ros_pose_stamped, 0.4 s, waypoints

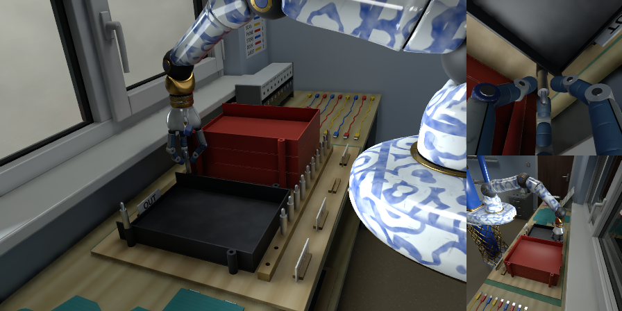R 676 -105 102, 7 0 -100, 98 17 7, 19, tips 0 -18 146, 15 8 146, -15 8 146. Base. Camera 152 642 519, 41 -81 -42, -90 -42 -8
pose: {position: {x: 0.6763, y: -0.1054, z: 0.1023}, orientation: {x: 0.642, y: 0.766, z: 0.023, w: 0.025}}
gripper: {position: 0.0191}
thumb: {thumb_x: 0.0000, thumb_y: -0.0180, thumb_z: 0.1460}
index: {index_x: 0.0150, index_y: 0.0084, index_z: 0.1460}
middle: {middle_x: -0.0152, middle_y: 0.0084, middle_z: 0.1460}
base: {forward: 0.0000, left: 0.0000, turn_left: 0.000}

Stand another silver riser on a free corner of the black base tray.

pose: {position: {x: 0.6457, y: -0.0931, z: 0.1584}, orientation: {x: 0.642, y: 0.766, z: 0.027, w: 0.020}}
gripper: {position: 0.0214}
thumb: {thumb_x: 0.0000, thumb_y: -0.0190, thumb_z: 0.1461}
index: {index_x: 0.0155, index_y: 0.0088, index_z: 0.1461}
middle: {middle_x: -0.0157, middle_y: 0.0088, middle_z: 0.1461}
base: {forward: -0.0002, left: -0.0001, turn_left: 0.000}
